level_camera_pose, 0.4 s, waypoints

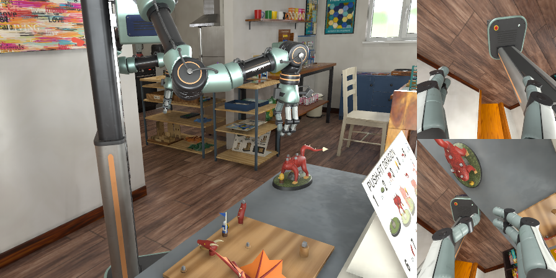R 228 287 1032, -8 99 7, 29 9 -95, 22, tips 0 -20 145, 12 19 147, -12 19 147. L -214 317 1578, -22 97 -6, 8 -5 -100, 126, tips 0 75 145, 12 -74 147, -12 -74 147. Base. Camera 1323, -1 29 96, 100 3 0
R557572508492599507529509405022t500500500i500500500m500500500 L447579644478597494508495400126t500500500i500500500m500500500 B500500500

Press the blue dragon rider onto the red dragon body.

R535584482486598512524515404023m500501499 L446579644
